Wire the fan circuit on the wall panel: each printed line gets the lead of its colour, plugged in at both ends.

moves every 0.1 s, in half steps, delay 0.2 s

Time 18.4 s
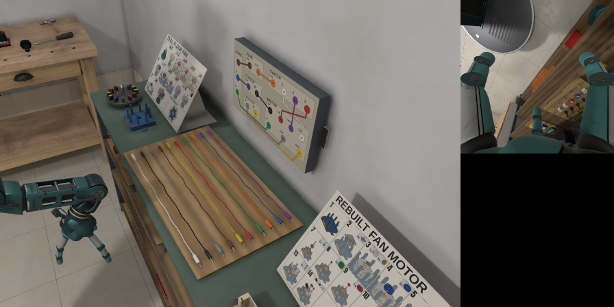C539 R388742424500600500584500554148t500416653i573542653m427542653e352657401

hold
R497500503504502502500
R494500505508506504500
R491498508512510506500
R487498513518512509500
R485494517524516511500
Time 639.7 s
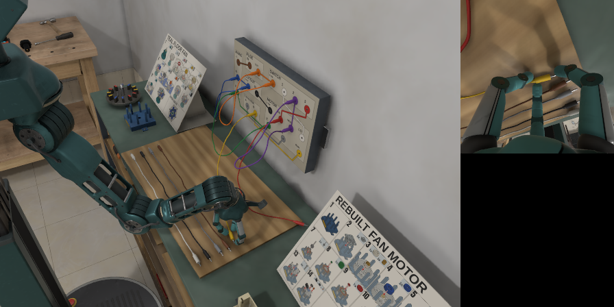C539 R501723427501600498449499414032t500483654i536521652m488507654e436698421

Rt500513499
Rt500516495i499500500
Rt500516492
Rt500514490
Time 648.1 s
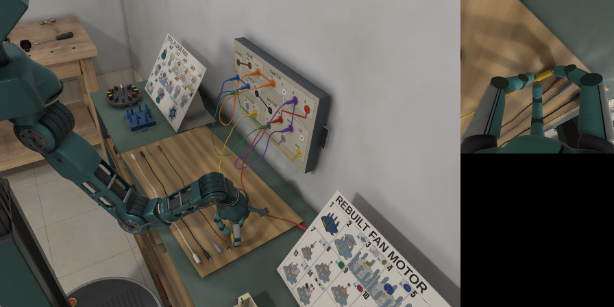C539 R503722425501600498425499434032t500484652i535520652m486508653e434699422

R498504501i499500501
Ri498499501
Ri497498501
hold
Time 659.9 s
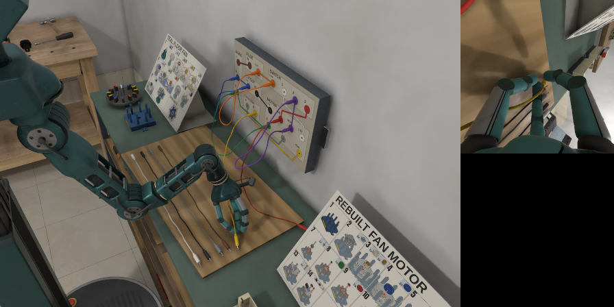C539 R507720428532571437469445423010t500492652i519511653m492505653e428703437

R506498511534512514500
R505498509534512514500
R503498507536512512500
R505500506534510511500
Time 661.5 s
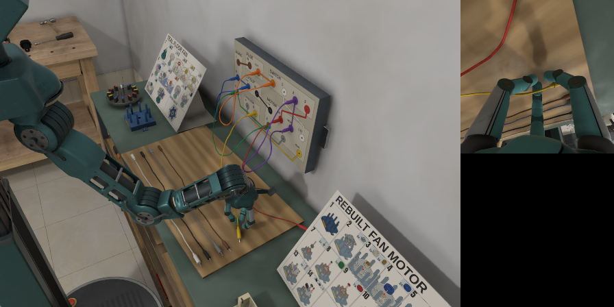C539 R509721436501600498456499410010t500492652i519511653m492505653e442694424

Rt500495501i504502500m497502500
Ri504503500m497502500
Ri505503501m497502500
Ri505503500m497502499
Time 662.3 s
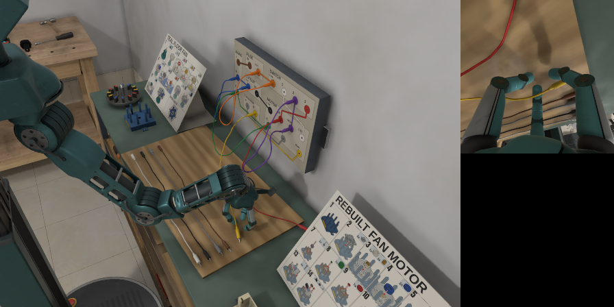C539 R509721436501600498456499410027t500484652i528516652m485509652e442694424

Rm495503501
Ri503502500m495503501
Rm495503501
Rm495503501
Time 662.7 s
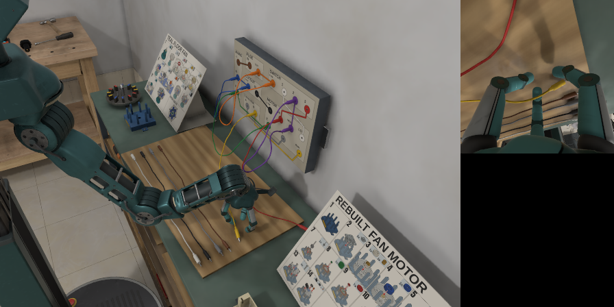C539 R509721436501600498456499410035t500484652i534519653m480512652e442694424

Rm495503501
Rm495503500
Rm495503500
Rm495503500
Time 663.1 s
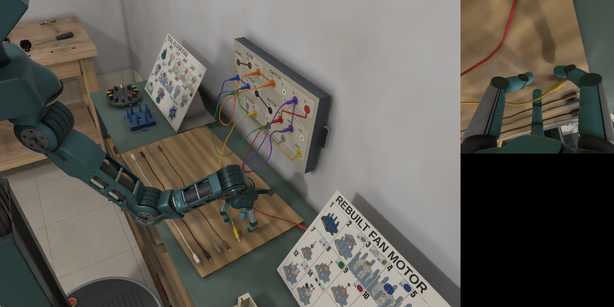C539 R509721436501600498456499410041t500484652i535520652m474515654e442694424

Rm495503500
Rm495503500
Rm495503500
Rm495503500
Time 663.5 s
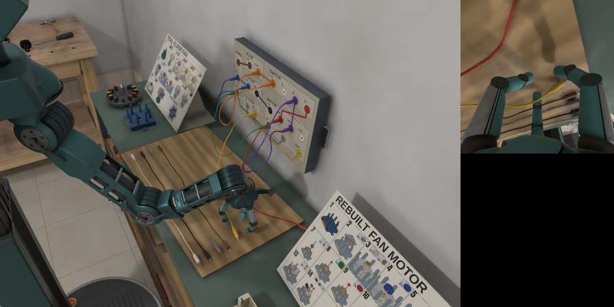C539 R509721436501600498456499410045t500484652i535520652m468518654e442694424

Rm495503500
Rm495503500
Rm495503500
Rm495503499
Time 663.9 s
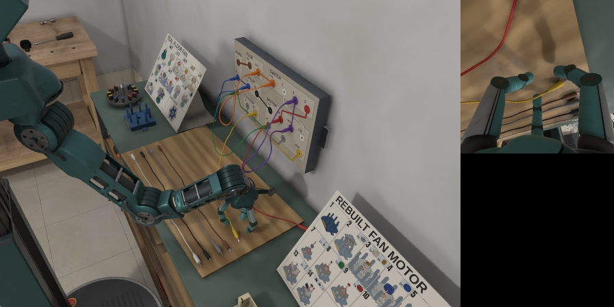C539 R509721436501600498456499410050t500484652i535520652m463522654e442694424

Rm495503499
Rm495503499
Rm495503499
Rm493504500
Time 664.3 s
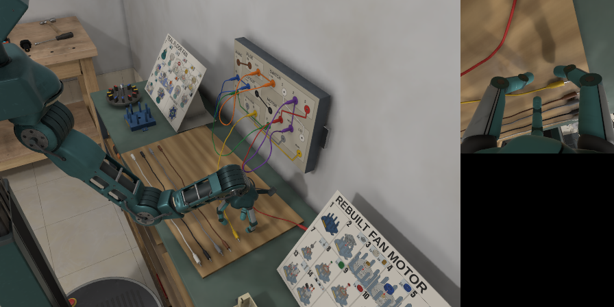C539 R509721436501600498456499410054t500484652i535520652m457525653e442694424

Rm493504500
Rm493504500
Rm494503500
hold
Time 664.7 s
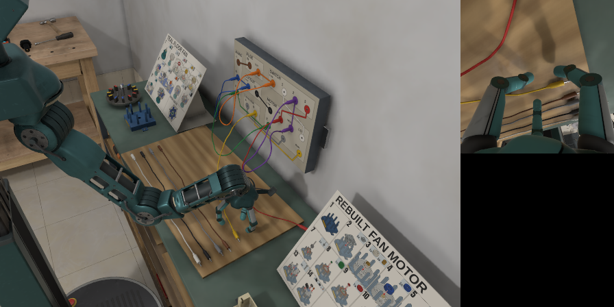C539 R509721436501600498456499410060t500484652i535520652m450529653e443694424

hold
hold
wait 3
R494498492500506500500
R488496482500512500500
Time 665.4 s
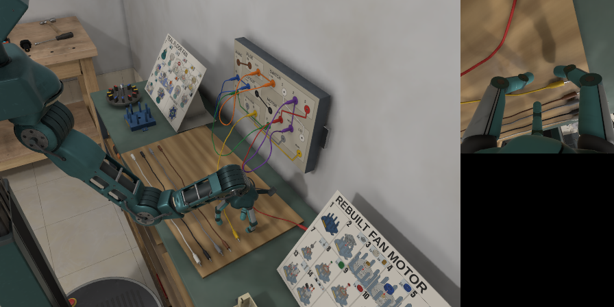C539 R509721436501600498456499410064t500484652i535520652m444532653e442694424

R483496473500518500500
R480494470500520500500
R483494473500520500500
R488496479500516500500
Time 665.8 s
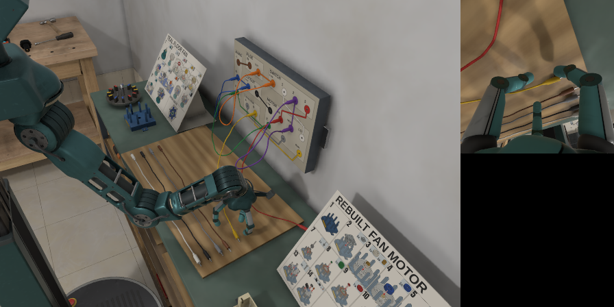C539 R507720432501600498449499414064t500484652i535520652m444532653e440695423

R494500489
hold
hold
hold
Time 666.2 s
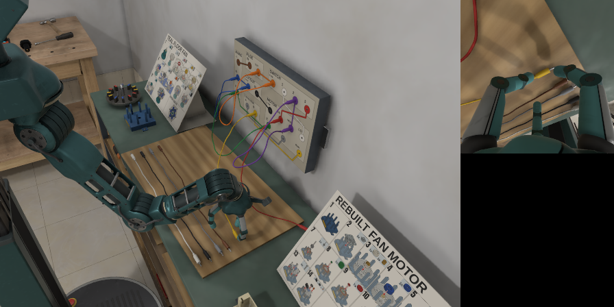C539 R504719428501600498440499420064t500484652i535520652m444532653e438697422

R500498500
hold
hold
hold
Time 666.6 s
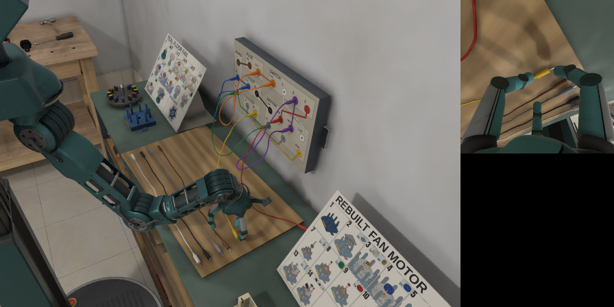C539 R504719428501600498440499420064t500484652i535520652m444532653e438697422

hold
Rm501499500
Rm507496501
hold
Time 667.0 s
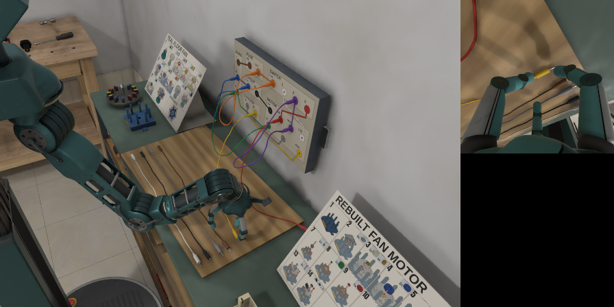C539 R504719428501600498440499420064t500484652i535520652m444532653e438697422

hold
Rm505497501
Rm505497501
Rm505497501
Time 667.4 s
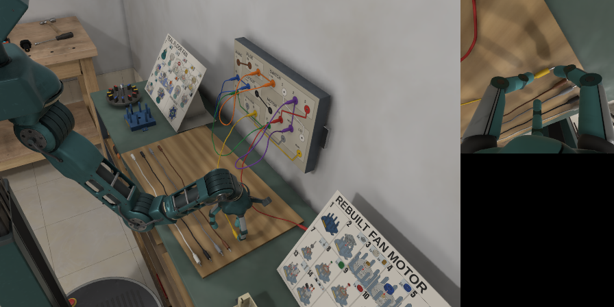C539 R504719428501600498440499420059t500484652i535520652m450529654e438697422

Rm505497501
Rm505497500
Rm505497500
Rm505497500
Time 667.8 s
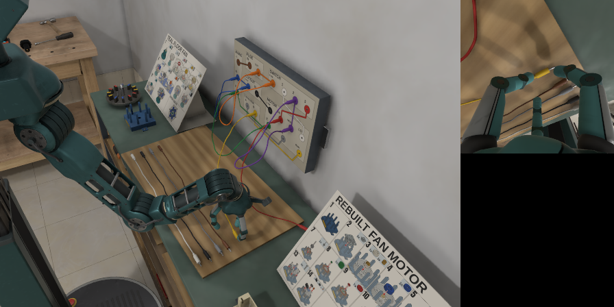C539 R504719428501600498440499420055t500484652i535520652m456526655e438697422

Rm505497500
Rm504497500
Rm506496499
Rm504498500
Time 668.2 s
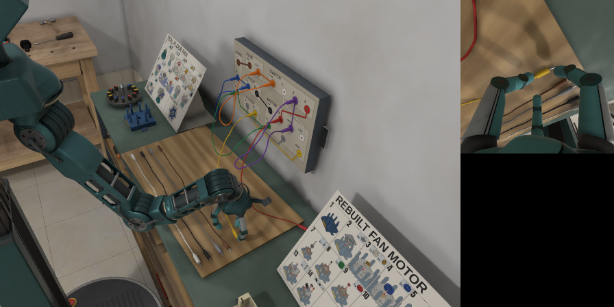C539 R504719428501600498440499420051t500484652i535520652m461522655e438697422

Rm504498501
Rm503498501
Rm504498500
Rm505497500
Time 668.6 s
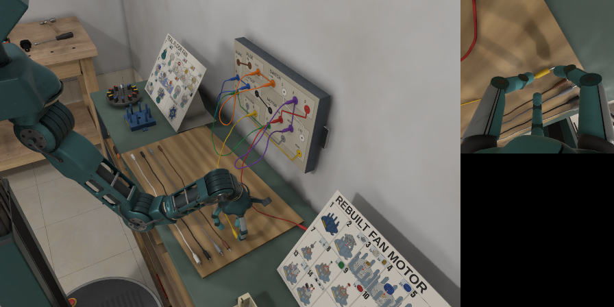C539 R504719428501600498440499420047t500484652i535520652m467519655e438697422

Rm505497500
Rm505497500
Rm505497499
Rm506497499
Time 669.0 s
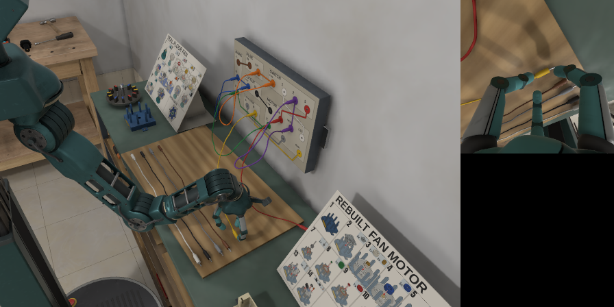C539 R504719428501600498440499420043t500484652i535520652m471516655e438697422

Rm505497499
Rm505497499
Rm505497499
Rm507496498
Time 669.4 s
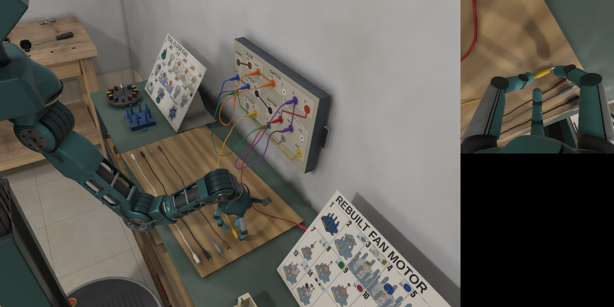C539 R504719428501600498440499420038t500484652i535520652m478513654e438697422

R500502500
R500504500
Rm502499500
hold
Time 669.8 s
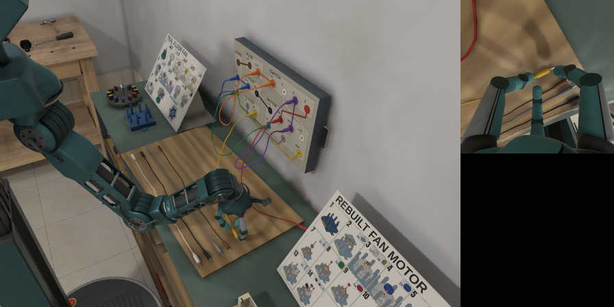C539 R504719428501600498440499420033t500484652i535520652m484509653e438697422

hold
R498504501
R500508503
R500512503
R501514502
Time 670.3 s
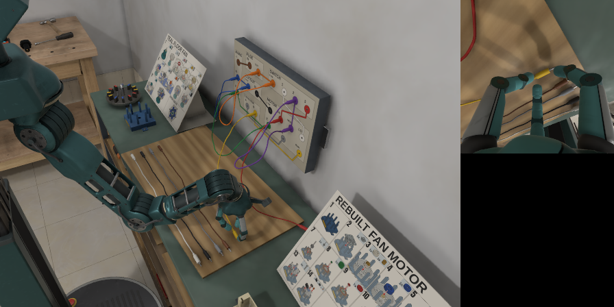C539 R504720428501600498440499420032t500484652i535520652m486508653e438697422

R500514500500502500500
R500512500
R500508500
Ri499500501
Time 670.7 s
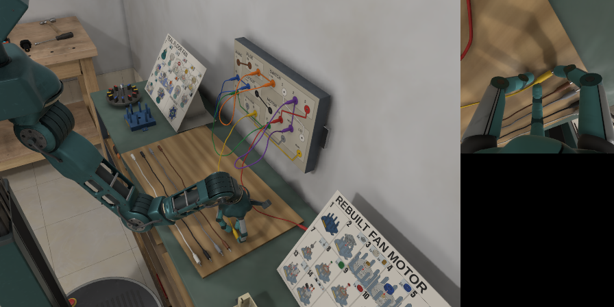C539 R504722428501600498440499420032t500484652i535520652m486508653e437698422

hold
Ri498499501
Ri497498501
hold
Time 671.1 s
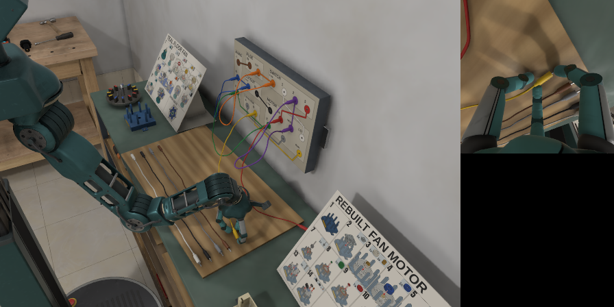C539 R504723428501600498440499420032t500484652i536521653m486508652e436698422

Rt500507500i498499500m508496500
Ri499499499m507496500
R498504501t500506500i499500498m509495499
Rt500503500i500500498m510494498
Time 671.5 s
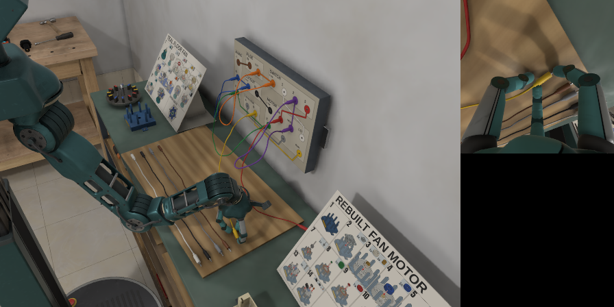C539 R504723428501600497440499420030t500486652i534520653m487507653e436698422

Rt500505499m511494497
Rt500507498m512493495
Rt500505498i498499500m508495495
Rt500502499i498499501m503498496
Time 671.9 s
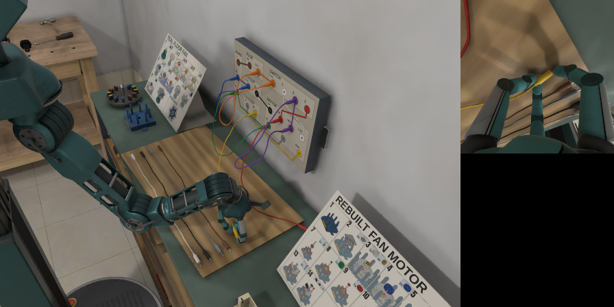C539 R504723428501600498440499420021t500491653i536521651m495503653e436698422

Rt500501499i498499502m499500498
Ri497498502m498501499
Ri498499502m499501500
Rt500501499
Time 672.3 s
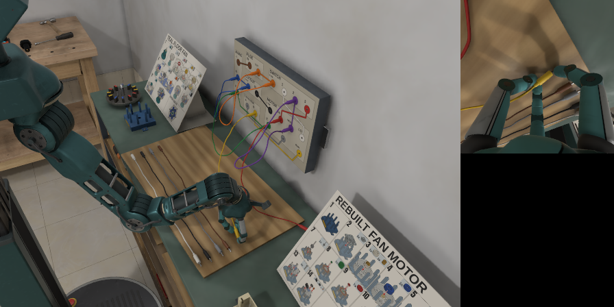C539 R504723429501600498440499420021t500491653i535520652m494503652e436698422

Rt500502499i499499500
Rt500501499i500500499
Rt500501500i501501497
Ri503501497
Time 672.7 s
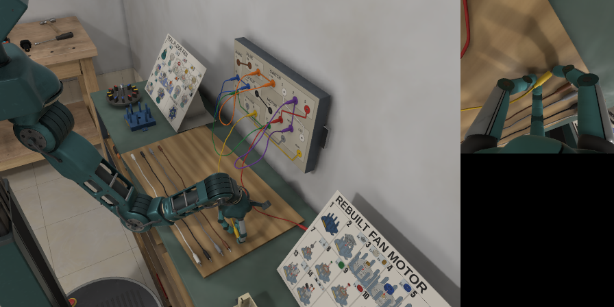C539 R504723428501600498440499420021t500491653i534520654m493504652e436698422

Ri503502497
Ri502501500
R500502500494500499500i500500501
R498500501481500492500i498499502
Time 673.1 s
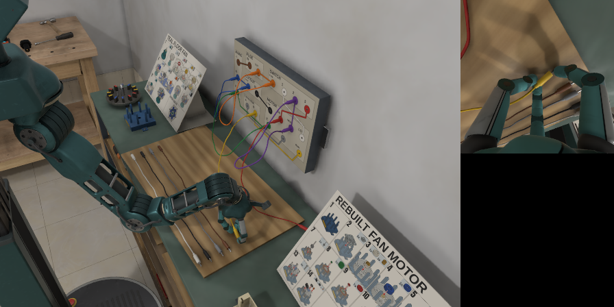C539 R504723428501600498440499420022t500492652i536521651m493504652e436698422

R498500501469500487500
R498498504465500485500t500499500i499499501
R500498503463500483500
R498498501465500482500
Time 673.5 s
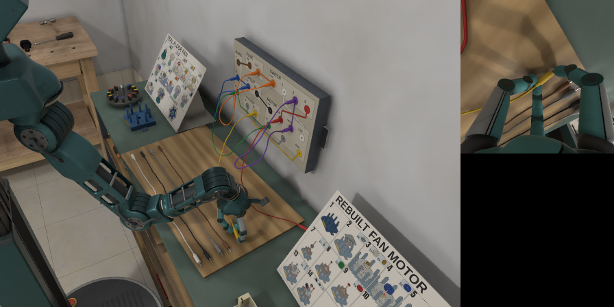C539 R504723428506599486440492421022t500492652i535520652m493504652e434700425

R498500501466500484500
R500500503465500485500t500501500
R500498503465500485500
R498498501465500485500
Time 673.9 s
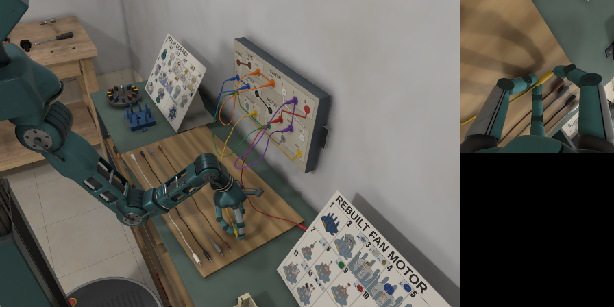C539 R504722428516591462438479424022t500491653i535520652m493504652e429703432

R498500501466500484500
R498502501465498482500
R498502501470498485500
hold
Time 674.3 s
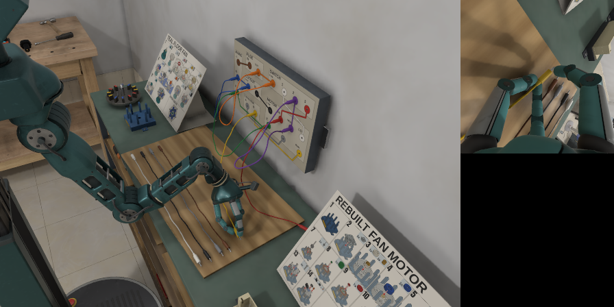C539 R504722428525576440435467432022t500491653i535520652m493504652e423705436

R501498502496500498500
R502500499
hold
hold
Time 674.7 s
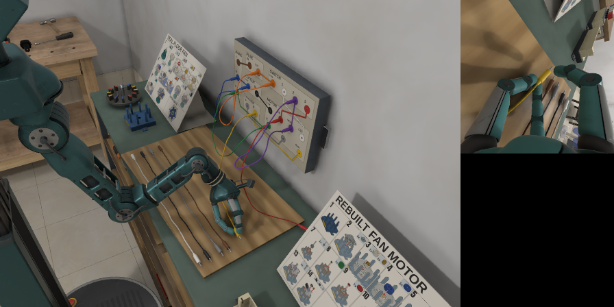C539 R505721428530565430433462436022t500491653i535520652m493504652e419706438

hold
Ri496498502
hold
hold
Ri496498502
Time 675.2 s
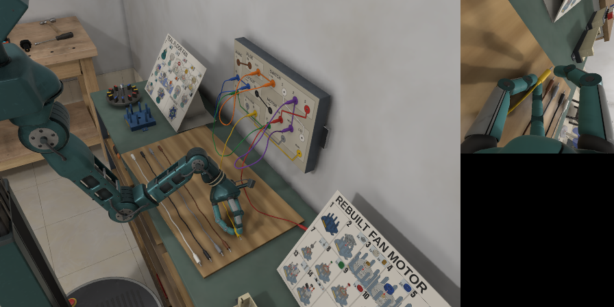C539 R505722428530565430433462436022t500491653i535520653m493504652e419706438

Ri496498501
Ri496498501
Ri496498501
Ri496498501
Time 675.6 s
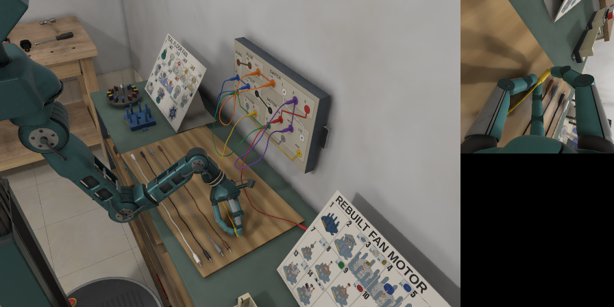C539 R505722428530565431433462436018t500491653i530517655m493504652e419706438

Ri496497501
Ri494497500
Ri494496499
Ri493496499
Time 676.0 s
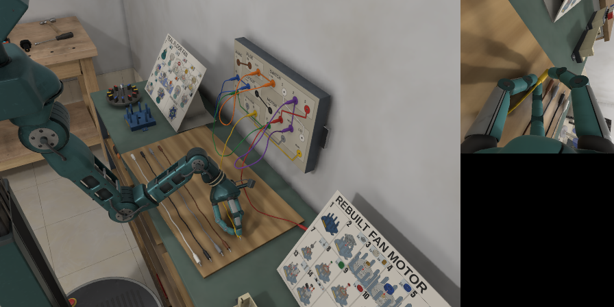C539 R505722428530565431433462436015t500491653i526515657m493504652e419706438

Ri493496499
Ri493496499
Ri493496498
Ri491495497
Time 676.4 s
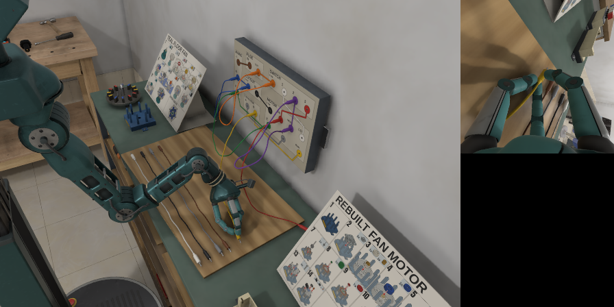C539 R505722428530565431433462436010t500491653i519511656m493504653e419706438

Rt500501499
Rt500502499
Rt500503498m502499499
Rt500504498
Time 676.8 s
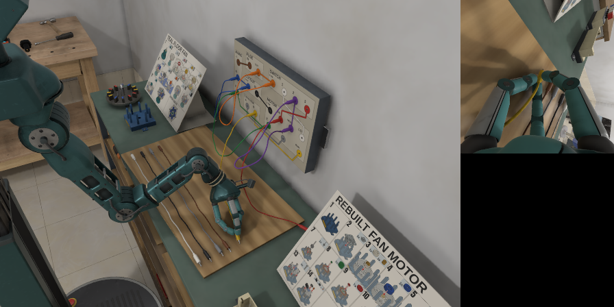C539 R505722428530565431433462436007t500491653i515509655m492505653e419706438

Rt500505497m503498498
hold
hold
hold
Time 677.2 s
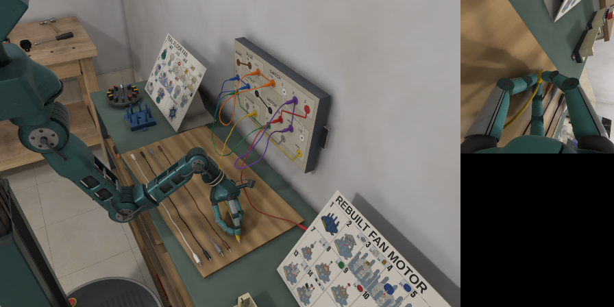C539 R505722428530565430433462436007t500491652i515509656m492504653e419706438

R497492500
R495482497
R492472496
R491468495
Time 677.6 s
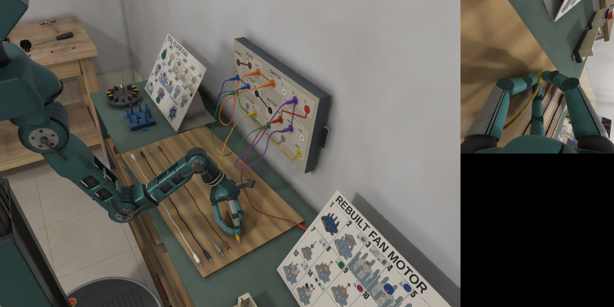C539 R504721427530565430433462436006t500492652i515509656m492504652e419706438

R495478497
hold
hold
R500500500
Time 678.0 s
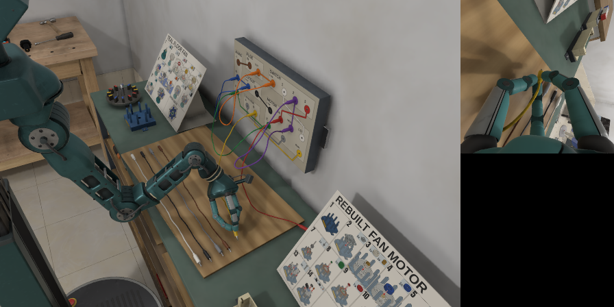C539 R503716427530565431433462436006t500492652i515509656m492504652e420706438

hold
hold
R507502497503496500500
R515502493505488503500
R520502489508482504500
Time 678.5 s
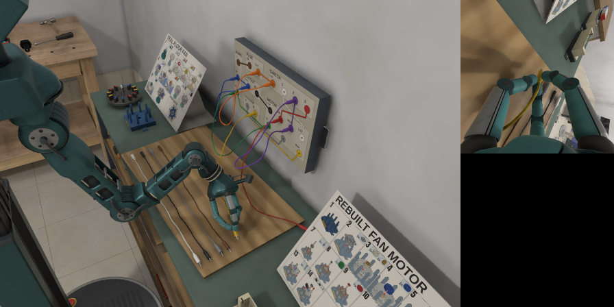C539 R503716427530566431433462436006t500492652i515509656m492504652e420706438

R521502488513476503500
R522500490517472505500
R524496491519468505500
R525492495521468504500
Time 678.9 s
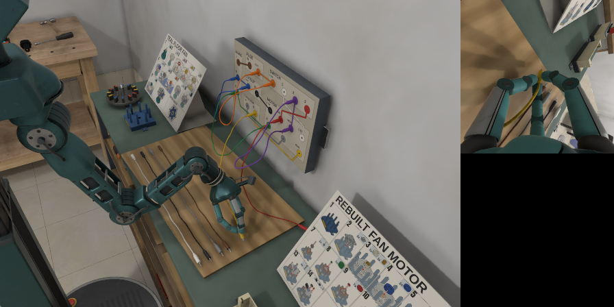C539 R507716425538571441444466424006t500492652i515509656m492504652e422706435

R523492497523468502500
R522488498524470501500
R519486498524470498500
R518486501526472497500
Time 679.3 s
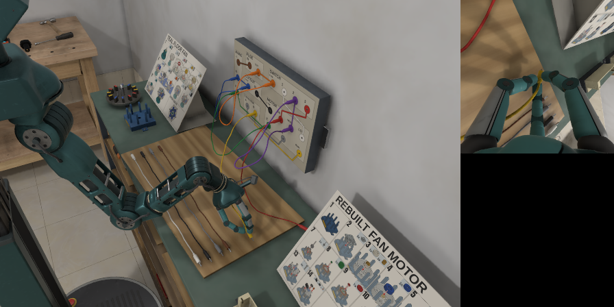C539 R513715424548579462464478409006t500492652i515509656m492504652e425705429

R517486502527472499500
R515484503529474497500
R515484503530476496500
R514484504532478495500
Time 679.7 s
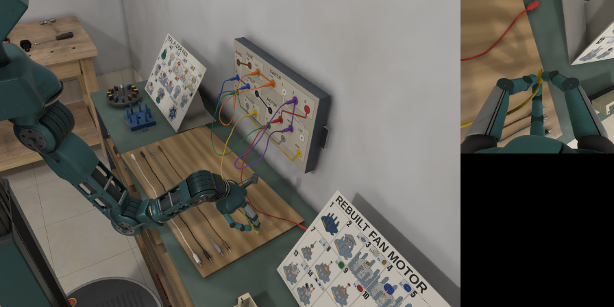C539 R516712425554583488484497401006t500492652i515509656m492504652e429703423

R514484504532480492500
R512484506532482492500
R511484504535484492500
R509484505535486492500
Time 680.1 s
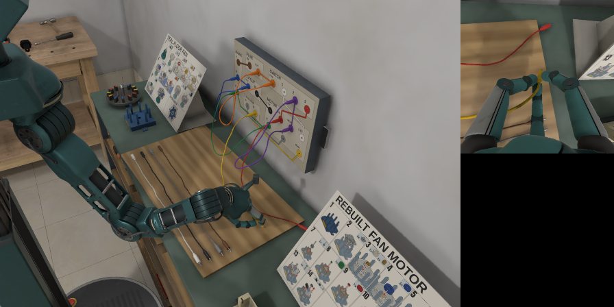C539 R520709426559579516500519402006t500492652i515509656m492504652e431701416

R511486507536488491500
R511486507536490491500
R509486508536492491500
R509484508536496491500
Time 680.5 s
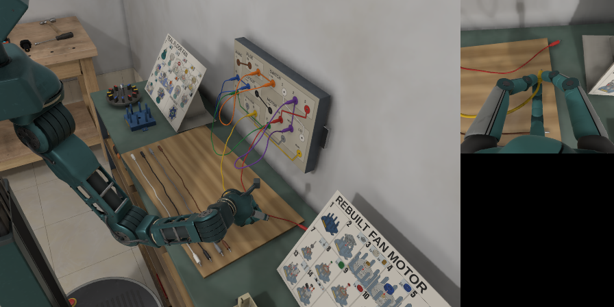C539 R522705428561568541511544411006t500492652i515509656m492504652e432699411

R510484510538498493500
R509486508538500493500
R508486509538502493500
R509486511538504493500
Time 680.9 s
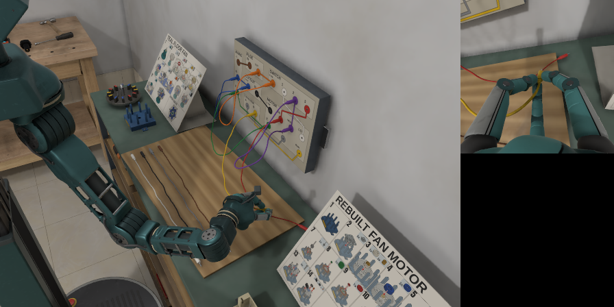C539 R524701431563550559517565426006t500492652i515509656m492504652e432699409

R509486514537504495500
R509486514537506495500
R509484514537510495500
R509484514536512497500
